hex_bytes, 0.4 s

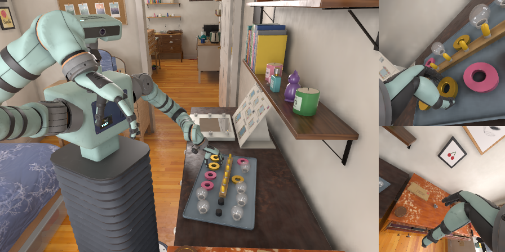R -154 219 462, 0 100 0, 88 0 -48, 81, tips 13 -10 103, 18 89 104, 3 90 105. L 98 695 1012, 0 100 0, -99 0 -12, 46, tips 14 -13 104, 18 -74 107, 3 -70 105. Base. Camera 713, -1 43 90, 100 2 0

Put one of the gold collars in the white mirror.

8008008008008008000008008008008008008008008008007ED7F77318008008009AC7F57EA7FD800800800800800800800800800
